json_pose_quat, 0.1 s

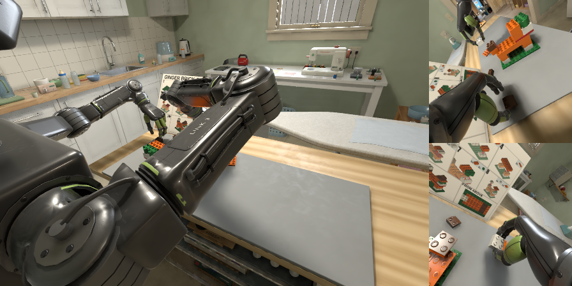R 560 -6 120, 2 0 -100, 99 -16 2, 25, tips 15 28 124, 24 68 125, 7 68 125, -10 41 57, -22 41 52. L 576 284 59, -1 -3 -100, 1 100 -3, 46, tips 15 -16 124, 24 -77 125, 6 -77 125, -10 -40 66, -22 -39 59. Base. Camera 0 -407 490, 72 47 -51, 52 -86 -6
{"right": {"position": [0.560, -0.006, 0.120], "rotation": [0.006, 0.762, 0.648, 0.007], "gripper": 0.025, "thumb": [0.015, 0.028, 0.124], "index": [0.024, 0.068, 0.125], "middle": [0.007, 0.068, 0.125], "ring": [-0.010, 0.041, 0.057], "little": [-0.022, 0.041, 0.052]}, "left": {"position": [0.576, 0.284, 0.059], "rotation": [0.005, -0.006, -1.000, 0.014], "gripper": 0.046, "thumb": [0.015, -0.016, 0.124], "index": [0.024, -0.077, 0.125], "middle": [0.006, -0.077, 0.125], "ring": [-0.010, -0.040, 0.066], "little": [-0.022, -0.039, 0.059]}, "base": [0.000, 0.000, 0.000]}

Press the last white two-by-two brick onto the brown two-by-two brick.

{"right": {"position": [0.543, 0.044, 0.135], "rotation": [0.006, 0.762, 0.647, 0.007], "gripper": 0.011, "thumb": [0.020, 0.063, 0.107], "index": [0.021, 0.048, 0.118], "middle": [0.005, 0.049, 0.117], "ring": [-0.011, 0.042, 0.056], "little": [-0.021, 0.041, 0.052]}, "left": {"rotation": [0.006, -0.005, -1.000, 0.014], "ring": [-0.010, -0.041, 0.065], "little": [-0.021, -0.039, 0.060]}}
